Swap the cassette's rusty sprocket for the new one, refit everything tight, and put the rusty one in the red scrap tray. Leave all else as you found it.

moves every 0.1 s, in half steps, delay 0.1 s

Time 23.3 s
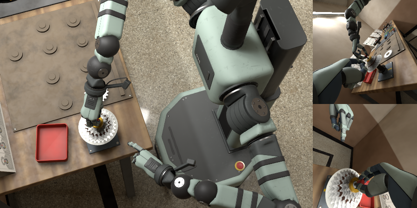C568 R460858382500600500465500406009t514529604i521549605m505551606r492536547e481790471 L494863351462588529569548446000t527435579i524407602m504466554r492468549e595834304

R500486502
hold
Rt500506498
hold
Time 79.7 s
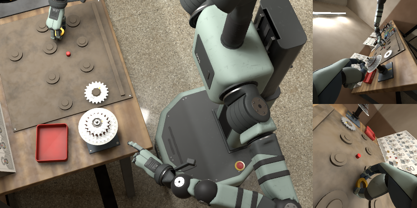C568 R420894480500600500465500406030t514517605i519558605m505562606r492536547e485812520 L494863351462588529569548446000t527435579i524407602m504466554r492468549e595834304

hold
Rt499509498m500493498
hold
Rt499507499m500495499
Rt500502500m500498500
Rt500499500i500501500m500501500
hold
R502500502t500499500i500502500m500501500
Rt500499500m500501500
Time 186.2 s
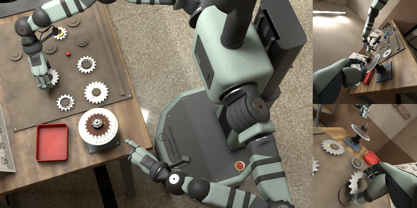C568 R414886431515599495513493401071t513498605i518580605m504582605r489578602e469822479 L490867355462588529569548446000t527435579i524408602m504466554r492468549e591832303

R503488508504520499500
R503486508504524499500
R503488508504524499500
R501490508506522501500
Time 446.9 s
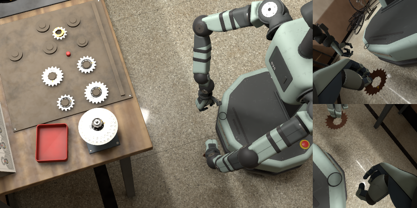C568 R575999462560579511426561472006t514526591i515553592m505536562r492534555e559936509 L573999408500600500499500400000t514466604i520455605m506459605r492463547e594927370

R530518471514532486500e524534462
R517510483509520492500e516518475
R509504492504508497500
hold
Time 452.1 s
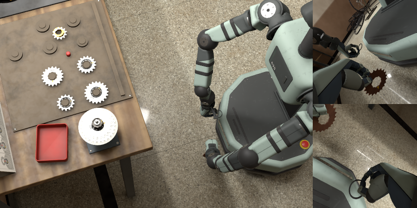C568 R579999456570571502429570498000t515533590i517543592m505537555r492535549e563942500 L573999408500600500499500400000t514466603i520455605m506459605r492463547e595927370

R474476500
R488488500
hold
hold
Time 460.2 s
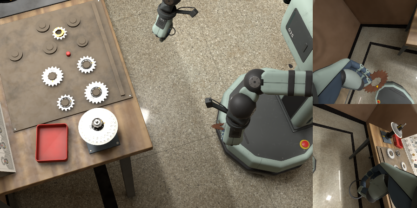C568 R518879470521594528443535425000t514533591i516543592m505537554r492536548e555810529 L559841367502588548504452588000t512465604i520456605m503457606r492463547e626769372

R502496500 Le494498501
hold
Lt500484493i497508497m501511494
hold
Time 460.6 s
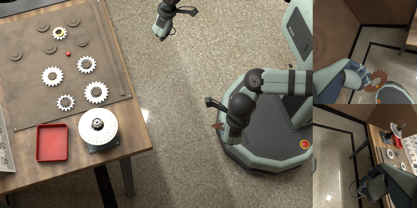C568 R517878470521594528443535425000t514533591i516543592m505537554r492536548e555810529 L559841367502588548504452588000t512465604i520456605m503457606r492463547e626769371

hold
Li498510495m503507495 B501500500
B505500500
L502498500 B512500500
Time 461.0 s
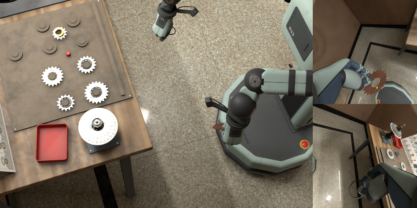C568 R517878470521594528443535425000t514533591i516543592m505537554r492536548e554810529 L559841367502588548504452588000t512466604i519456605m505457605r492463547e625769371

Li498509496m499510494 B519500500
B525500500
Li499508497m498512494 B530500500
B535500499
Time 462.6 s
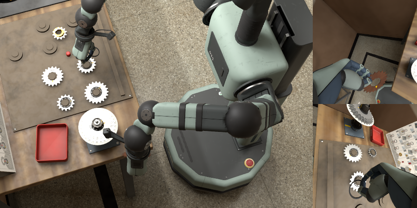C568 R445878446521594528443535426000t514533591i516543592m505537554r492536548e483810505 L486841343503588548505452587000t512466604i520457605m506457605r492463547e553769347

B541500499
B536500499
B531501500
B525501500
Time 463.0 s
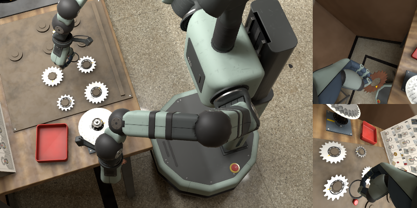C568 R431878442521594528443535426000t514533591i516543592m505537554r492536548e471810502 L472841339503588548505452587000t512466604i520457605m506458605r492463547e540769343

B519500500
B513500500
B507500500
Lt503482492
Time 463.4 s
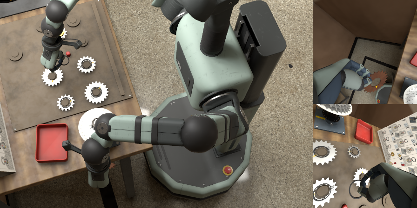C568 R423878440521594528443535426000t514533591i516543592m505537554r492536548e462810499 L465841336503588548505452587000t512466604i520457605m506458605r492463547e532769340

hold
hold
hold
hold
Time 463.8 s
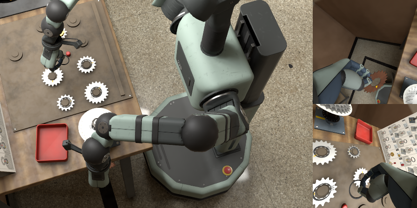C568 R424878440521594527443535426000t514533591i516543592m505537554r492536548e462810498 L465841336503588548505452587000t513466604i520457605m506458605r492463547e531769340

hold
hold
hold
L481508507506498501500
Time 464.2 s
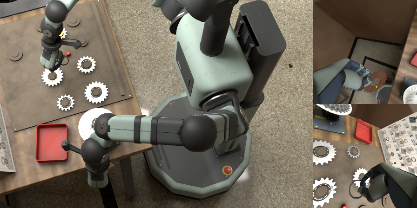C568 R424878440521594528443535426000t514533591i516543592m505537554r492536548e462810498 L465841336503588548505452587000t513466604i520457605m506458605r492463547e531769340

L456518515512496500500
L433526521516494499500
L421530527518494499500
L418532530520492501500
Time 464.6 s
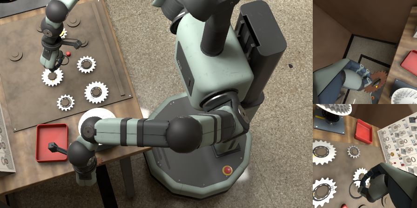C568 R424878440521594528443535426000t514533591i516543592m505537554r492536548e462810498 L451846341501582558501442582000t513466604i520457605m506458605r492463547e518776342

L420532531520492501500
L426536532520492501500
L435540535520492501500t504482492
L446542539512496502500
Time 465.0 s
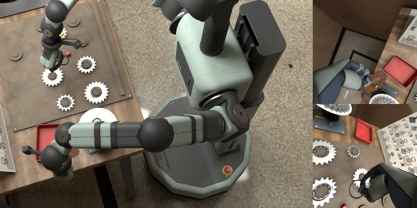C568 R424878440521594527443535426000t514533591i516543592m505537554r492536548e462810498 L434854348498572570497430572000t513466604i520457605m506458605r492463547e503789346

L456542542
L466544542
L473546545
L477548544
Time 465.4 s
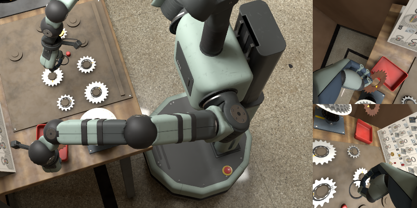C568 R424878440521594527443535426000t514533591i516543592m505537554r492536548e462810498 L424864358497571571497429571000t514466604i520457605m506458605r492463547e495799352

L478548542
L485546533
L492542526
L497538519
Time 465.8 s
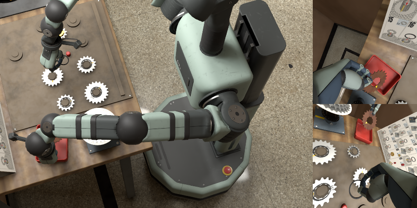C568 R424878440521594527443535426000t514533591i516543592m505537554r492536548e462810498 L420875366497571571497429571000t514466604i520457605m506458605r492463547e491807356

L500536514
L504536512
L506534509
L505520503
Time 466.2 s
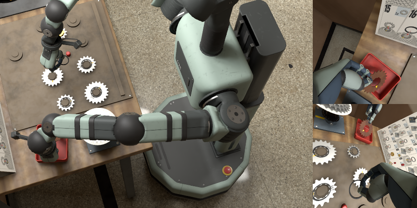C568 R424878440521594527443535426000t514533591i516543592m505537554r492536548e462810498 L420883369497571571497429571000t514466604i520457605m506458605r492463547e489811357

hold
L504498499
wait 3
L506498499
hold
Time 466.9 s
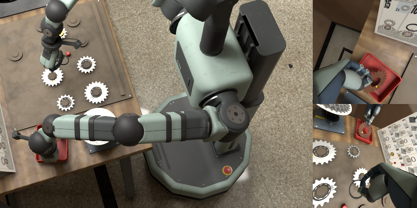C568 R424878440521594527443535426000t514533591i516543592m505537554r492536548e462810498 L419884369497571571497429571000t514466604i520457605m506458605r492463547e489811356

hold
L506498497
hold
hold
L504500499
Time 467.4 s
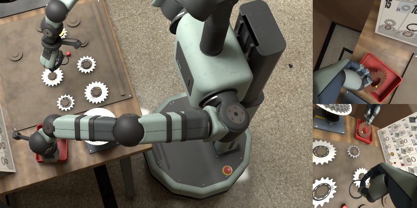C568 R424878440521594527443535426000t514533591i516543592m505537554r492536548e462810498 L420883369497571571497429571000t514466604i520457605m506458605r492463547e490811356

L504506499
L504510499
L504510499
L504508499
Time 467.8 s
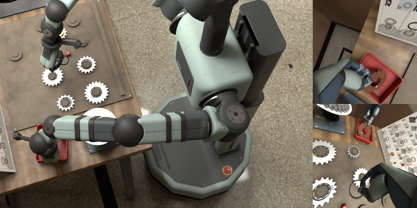C568 R424878440521594527443535426000t514533591i516543592m505537554r492536548e462810498 L420885369497571571497429571000t514466604i520457605m506458605r492463547e489812356

L506510499
L506508499
hold
hold
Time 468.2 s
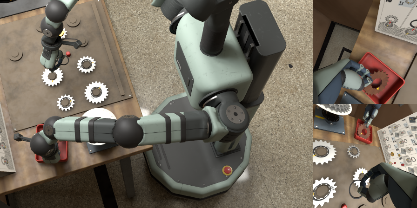C568 R424878440521594527443535426000t514533591i516543592m505537554r492536548e462810498 L420887369497571571497429571000t514466604i521456605m506458605r492463547e489813356

hold
Lt501491496i498504498m499505497
Lt500501500i500501500m500501500
Li500499500m500499500
hold
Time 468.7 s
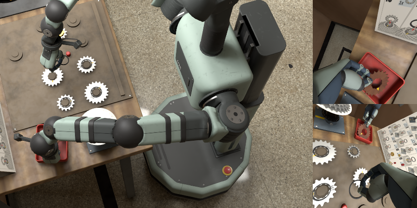C568 R424878440521594527443535426000t514533591i516543592m505537554r492536548e462810498 L420887369497571571497429571000t514468604i521456605m506457605r492463547e489813356

Lt501500500i500499500m500499500
Lt500501500i500499500m500499500
Lt500505500i500495500m500495499
Lt499510500i500491500m500487499r500501504
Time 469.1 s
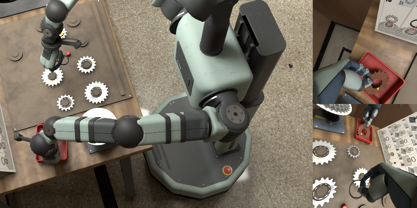C568 R424878440521594527443535426000t514533591i516543592m505537554r492536548e462810498 L420887369497571571497429571002t514469604i521454605m506455605r492463547e489813356

Lt499508500i500491500m499489499
Lm499493500r500501504
Lt500501500i499498500r500501504
Lm500500501r500501504
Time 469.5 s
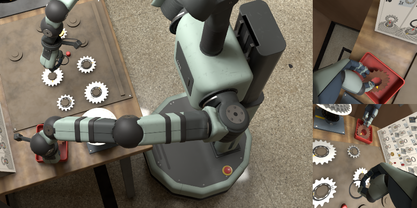C568 R424878440521594527443535426000t514533591i516543592m505537554r492536548e462810498 L420887369497571571497429571020t513477604i521445605m505444605r492465551e489813356

Lr500501504
hold
hold
L503496493
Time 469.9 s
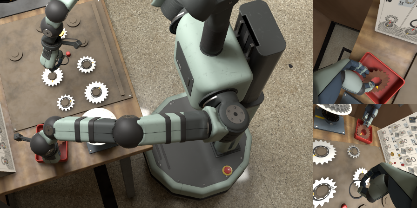C568 R424878440521594527443535426000t514533591i516543592m505537554r492536548e462810498 L420887369497571571497429571020t513477604i520445605m505444605r492466555e489813356

L504494489
L504494489
L504492489
L506486487
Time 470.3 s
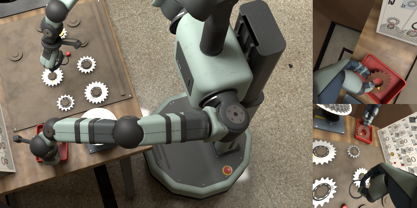C568 R424878440521594527443535426000t514533591i516543592m505537554r492536548e462810498 L420886367497571571497429571020t513477604i520445605m505444605r492466555e489813355

L506480485
L505474483
L505468481
L509464480498502500500
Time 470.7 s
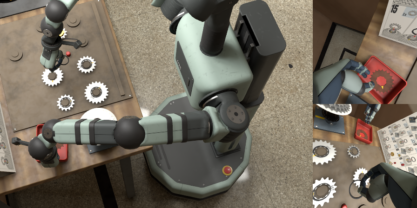C568 R424878440521594527443535426000t514533591i516543592m505537554r492536548e462810498 L420882364497571571497429571020t513477604i520445605m505444605r492466555e490811354

L513464480496506501500
L522464476492516503500
L528460471487522504500
L533456468483526505500
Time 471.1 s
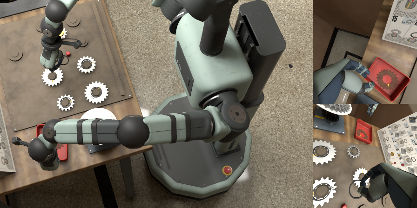C568 R424878440521594527443535426000t514533591i516543592m505537554r492536548e462810498 L423874359502574567504433574020t513477604i520445605m505444605r492466555e492804353

L535452468483528505500
L535452468483528505500
L535454468483528505500
L535454466481530505500
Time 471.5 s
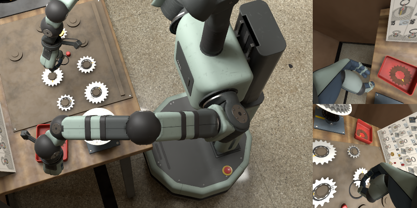C568 R424878440521594527443535426000t514533591i516543592m505537554r492536548e462810498 L430864352511583555522444580020t513477604i520445605m505444605r492466555e499792352

L535454468480528503500
L534456470482526503500
L530460473485526505500
L525468478488520504500
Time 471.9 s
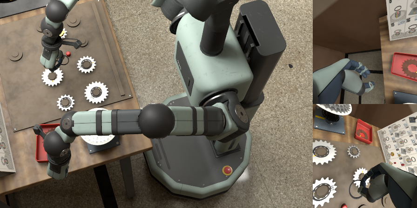C568 R424878440521594527443535426000t514533591i516543592m505537554r492536548e462810498 L438854344519590538543457579020t513477604i520445605m505444605r492466555e509780352

L519476483492514501500
L511488490496508501500
L506496497498502500500
hold
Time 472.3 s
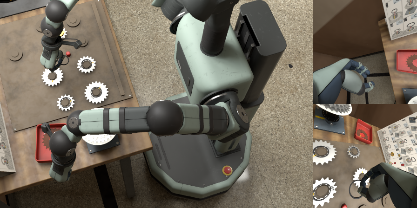C568 R424878440521594527443535426000t514533591i516543592m505537554r492536548e462810498 L441851341521592533549461578020t513477604i520445605m505444605r492466555e512777352

hold
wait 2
R491510491
R477522485502500498500
R473528482504500497500
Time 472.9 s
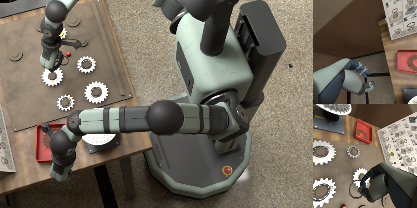C568 R423879439521594527443534426000t514533591i516543592m505537554r492536548e461810497 L441851341521592533549461578020t513477604i520445605m505444605r492466555e512777352

R473528482
R473528482502500500500
R475526484504500499500 L504498499
R479526485
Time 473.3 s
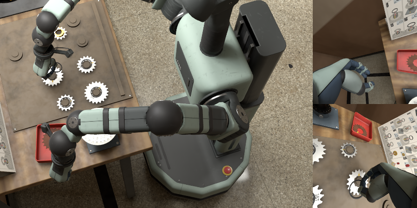C568 R415886435523593530443538427000t514533591i516543592m505537554r492536548e457813487 L441851341521592533549461578020t513477604i520445605m505444605r492466555e512777352

R484526488502500498500
R493524495
R498520498
R502512500
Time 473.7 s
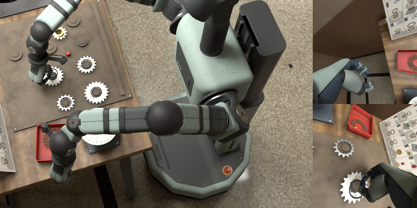C568 R412892433524592531444539427000t514533591i516543592m505537554r492536548e455816483 L440851341521592533549461578020t513477604i520445605m505444605r492466555e512777352

hold
hold
R502498500
R502500500
R501502496502500500500
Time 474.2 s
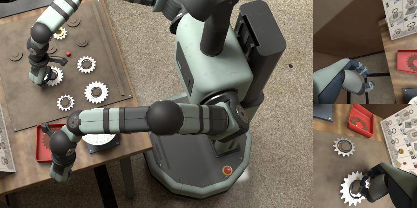C568 R412893433524592531444539427000t514533591i516543592m505537554r492536548e455816482 L441851341521592533549461578020t513477604i520445605m505444605r492466555e512777352

R501504494
R503506495498500502500
R504506499493500505500
R502504502489500508500
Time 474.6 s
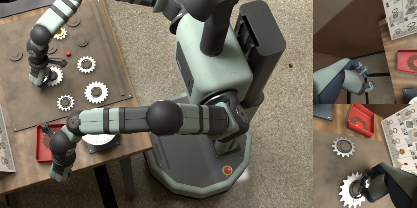C568 R412894432524592531444539427000t514533591i516543592m505537554r492536548e455817482 L441851341521592533549461578020t513477604i520445605m505444605r492466555e512777352

R502504502485500510500
R504502501482500513500
R504502501482500515500
R504502501484500513500
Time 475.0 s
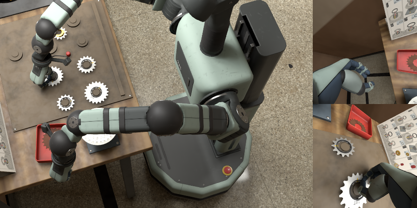C568 R412896432515597519441525423000t514533591i516543592m505537554r492536548e457820493 L441851341521592533549461578020t513477604i520445605m505444605r492466555e512777352

R502502502487500510500
R502502500493500505500
hold
hold
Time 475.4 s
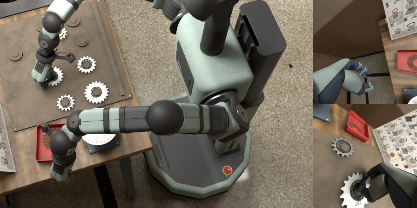C568 R411896432509599512439515422000t514533591i516543592m505537554r492536548e459821498 L441851341521592533549461578020t513477604i520445605m505444605r492466555e512777352

R502500502
hold
hold
hold
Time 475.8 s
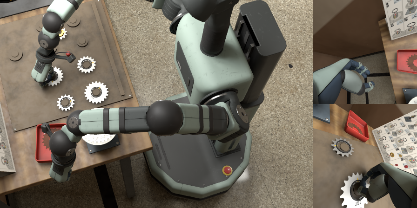C568 R411896432509599512440515422000t514533591i516543592m505537554r492536548e459821498 L441851341521592533549461578020t513477604i520445605m505444605r492466555e512777352

Rt500501499i501497498
Rt500500499i500499500
Rt500499500i500501500
hold
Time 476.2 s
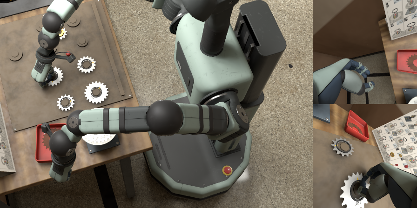C568 R411896432509599512440515422000t514532591i516543592m505537554r492536548e459821498 L441851341521592533549461578020t513477604i520445605m505444605r492466555e512777352

Rt500499500i499502500
Rt500498500i499503501
R502498500t500495500i499507501
Rt500494500i498511501m500500502r500499504
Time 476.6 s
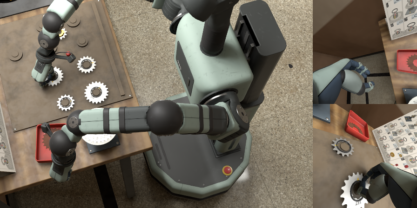C568 R411896432509599512440515422000t514530591i516545591m505537554r492536548e459821498 L441851341521592533549461578020t513477604i520445605m505444605r492466555e512777352

Rt500496500i498511500m500498504
Rt501499500i499509500m500498504r500499505
Rm500500505r500499504
Rt500501500m500501504r500499503
